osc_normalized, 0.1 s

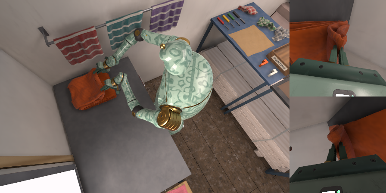R 695 -101 921, 75 40 -52, -46 -24 -85, 10. L 584 34 920, 75 40 -53, 47 25 85, 7. Base. Camera 151 437 1996, 7 -36 -93, -98 -22 1

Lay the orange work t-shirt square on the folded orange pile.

[-0.028, -0.021, -0.037, 0.003, 0.013, 0.011, 0.88, -0.022, -0.021, -0.032, -0.007, 0.013, 0.007, 0.90, 0.000, 0.000, 0.000]
